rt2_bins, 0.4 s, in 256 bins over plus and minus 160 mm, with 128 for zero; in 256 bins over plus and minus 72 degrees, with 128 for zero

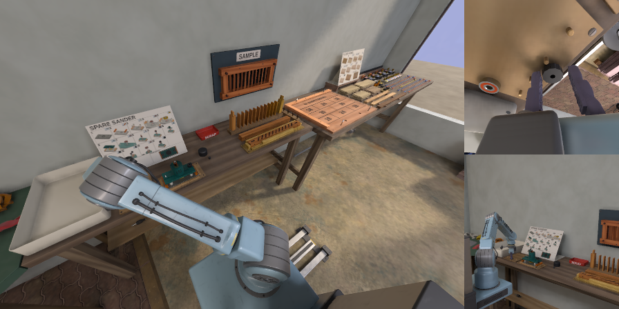R 572 323 21, 0 0 -100, -70 -72 0, 35. Base. Camera 10 141 686, 61 -38 -70, -53 -85 0

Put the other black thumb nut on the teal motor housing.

0 127 127 127 128 128 128 192 128 128 128
